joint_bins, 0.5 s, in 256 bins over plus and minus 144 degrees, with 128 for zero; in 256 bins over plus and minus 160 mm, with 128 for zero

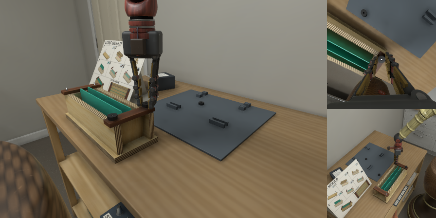R joints -23 5 37 104 0 34 166, 465 188 140, 0 0 -100, 60 -80 0, 24. Torso joints 306. Base. Camera 183 -218 325, 59 70 -40, 76 -65 -1

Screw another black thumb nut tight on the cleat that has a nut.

128 128 128 128 128 128 128 66 128 128 128 128
